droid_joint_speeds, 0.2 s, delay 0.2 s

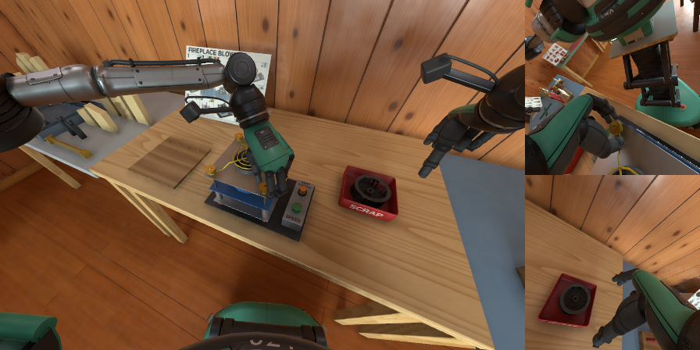R joints 117 82 -95 132 -116 94 -99, 438 -322 228, 0 0 -100, 82 -57 0, 96, tips 15 -12 123, 23 106 124, 6 106 126, -10 40 66, -22 39 60. L joints 108 33 -100 99 134 -77 -83, 385 20 167, 2 0 -100, 78 62 2, 33, tips 16 -23 124, 24 -71 125, 6 -71 125, -10 -41 63, -21 -39 57. Torso joints 233. Base. Head 4 41. Camera 143 6 481, 65 5 -75, 7 -100 -1

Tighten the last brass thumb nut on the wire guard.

[0.00, 0.00, 0.00, -0.01, 0.00, 0.00, -0.01, 0.00, 0.000, 0.000, 0.000, 0.000, 0.000, 0.000, 0.000, 0.000, 0.000, 0.000, 0.000, 0.000, 0.000, 0.000, 0.000, 0.67, 0.40, -0.65, 0.81, -0.86, 1.23, 2.32, 0.66, 0.000, 0.000, 0.000, 0.000, 0.000, 0.000, 0.000, 0.000, 0.000, 0.000, 0.000, 0.006, 0.000, -0.002, 0.005, -0.002, 0.000, 0.000, 0.00, 0.00, 0.00]
